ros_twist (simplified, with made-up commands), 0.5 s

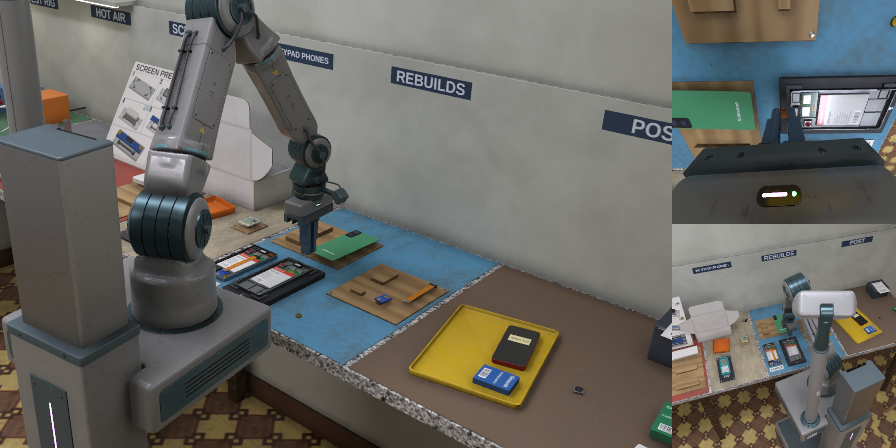R 462 -7 61, 1 -1 -100, -100 7 -1, 9. Base. Camera -773 -832 771, 78 48 -40, 54 -84 3

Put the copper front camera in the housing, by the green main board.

twist: {linear: {x: -0.033, y: -0.014, z: -0.045}, angular: {x: -0.01, y: 0.01, z: -0.09}}
gripper: {position: 0.007}
cmd_vel: {linear: {x: 0.000, y: 0.000}, angular: {z: 0.000}}
